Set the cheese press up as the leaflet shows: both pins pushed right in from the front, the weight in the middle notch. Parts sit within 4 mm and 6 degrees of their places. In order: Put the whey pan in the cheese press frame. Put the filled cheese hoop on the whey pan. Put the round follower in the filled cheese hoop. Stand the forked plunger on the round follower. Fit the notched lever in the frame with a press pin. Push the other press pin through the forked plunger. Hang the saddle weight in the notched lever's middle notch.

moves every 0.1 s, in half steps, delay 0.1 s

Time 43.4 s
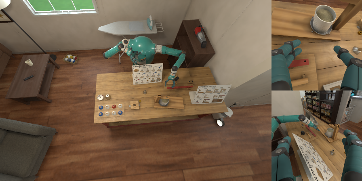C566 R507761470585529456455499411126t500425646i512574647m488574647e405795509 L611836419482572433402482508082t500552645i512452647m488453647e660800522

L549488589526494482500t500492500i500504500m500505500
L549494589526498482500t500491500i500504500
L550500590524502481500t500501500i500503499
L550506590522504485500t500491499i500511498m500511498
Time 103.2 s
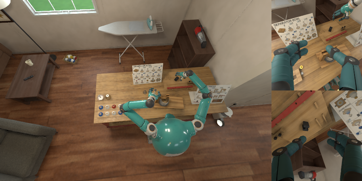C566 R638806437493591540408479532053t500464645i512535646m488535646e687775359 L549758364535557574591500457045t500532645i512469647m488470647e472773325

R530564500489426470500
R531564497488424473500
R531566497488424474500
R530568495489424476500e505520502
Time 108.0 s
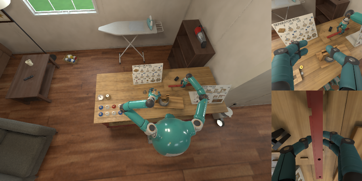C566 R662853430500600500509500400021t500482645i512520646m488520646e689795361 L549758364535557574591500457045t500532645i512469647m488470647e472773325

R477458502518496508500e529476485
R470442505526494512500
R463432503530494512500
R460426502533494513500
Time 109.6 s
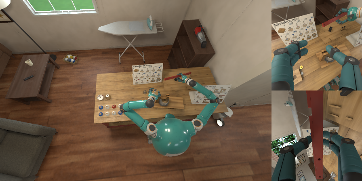C566 R630794432469556577511582444021t500482645i512520646m488520646e707781347 L549758364535557574590500457045t500532645i512469647m488470647e472773325

R460432491534494506500
R460434491536494504500
R466442494531494503500
R473456495525496503500
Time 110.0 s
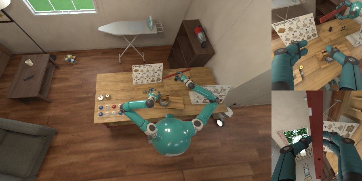C566 R623781431464537586510593465021t500482645i512520646m488520646e706781347 L549758364535557574591500457045t500532645i512469647m488470647e472773325

R484472497516498503500
R493488498
hold
hold
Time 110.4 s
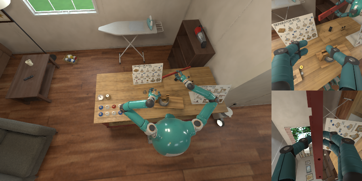C566 R619774430462525589509597477021t500482645i512520646m488520646e705781348 L549758364535557574591500457045t500532645i512469647m488470647e472773325

hold
B500499499
B500496497
B501492495
B502488492
B502484489
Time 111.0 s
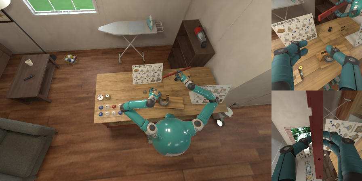C566 R621774430463525589509597477021t500482645i512520646m488520646e707781348 L551758364536557574590500457045t500532645i512469647m488470647e474773326

B502480487
B502476484
B503473482
B503470480
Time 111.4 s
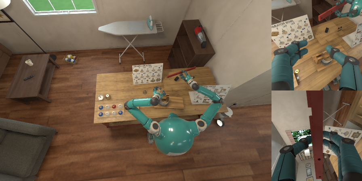C566 R635774431466525591508597476021t500482645i512520646m488520646e718781345 L563758367538557572588500453045t500532645i512469647m488470647e485773332

B503468479
B503466477
B504464476
B504463475
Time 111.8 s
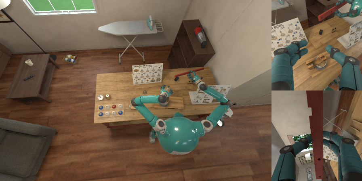C566 R659774430472525593507597476021t500482645i512520646m488520646e736781339 L583758372543557570585500448045t500532645i512469647m488470647e502773341

B504462474
B504462474
B504462474
B503462475
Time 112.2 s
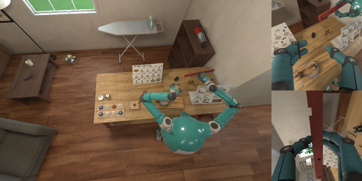C566 R688774428480525595505597475021t500482645i512520646m488520646e757781331 L607758375548557566581500441045t500532645i512469647m488470647e524773351

B503463476
B503465476
B504467477
B504470479
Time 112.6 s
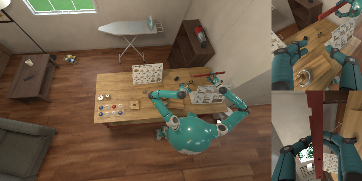C566 R715774423487525596503597475021t500482645i512520646m488520646e777781321 L631758376553557563576500435045t500532645i512469647m488470647e546773359

B503472482
B502475484
B502479486
B502483488
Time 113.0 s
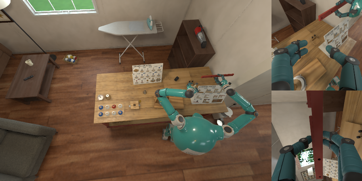C566 R735774418492525596501597475021t500482645i512520646m488520646e792781313 L649758377556557559573500431045t500532645i512469647m488470647e563773364

B502486490
B501490493
B501494496
hold
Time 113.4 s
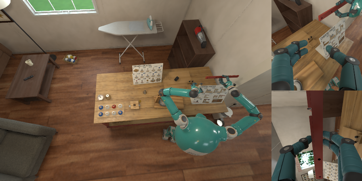C566 R746774415495525597501597475021t500482645i512520646m488520646e799781308 L658758376558557558570500429045t500532645i512469647m488470647e572773366

hold
hold
hold
hold
